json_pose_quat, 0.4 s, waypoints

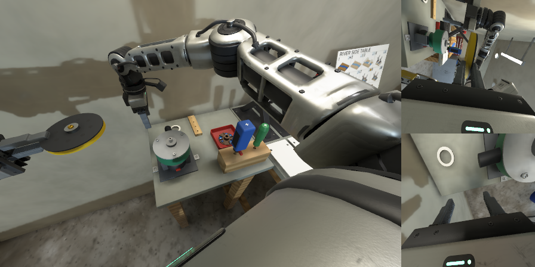R 551 -54 149, -1 0 -100, -98 21 1, 68. L 452 171 260, -8 -100 0, 0 0 100, 13. Base. Head -30 48. Camera 109 -39 497, 58 -33 -74, -50 -87 0
{"right": {"position": [0.551, -0.054, 0.149], "rotation": [0.002, 0.628, -0.778, -0.005], "gripper": 0.068}, "left": {"position": [0.452, 0.171, 0.260], "rotation": [0.706, 0.707, -0.027, -0.029], "gripper": 0.013}, "base": [0.000, 0.000, 0.000], "head": [-0.522, 0.836]}

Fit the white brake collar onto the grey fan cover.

{"right": {"position": [0.576, -0.137, 0.104], "rotation": [0.000, 0.615, -0.789, 0.002]}, "left": {"position": [0.452, 0.170, 0.261], "rotation": [0.707, 0.706, -0.027, -0.029], "gripper": 0.000}}
